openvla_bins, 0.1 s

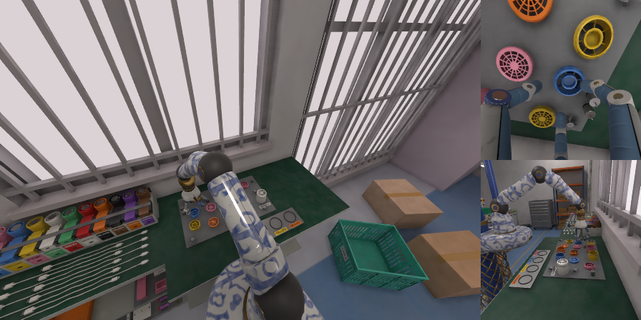R -250 251 876, -1 78 63, -99 9 -12, 65, tips 0 -40 147, 35 21 148, -35 20 147. Base. Camera 1549, 0 -77 -63

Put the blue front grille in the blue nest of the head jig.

128 130 123 128 136 135 118 128 128 128 128 128 128 128 128 128 128 128 128
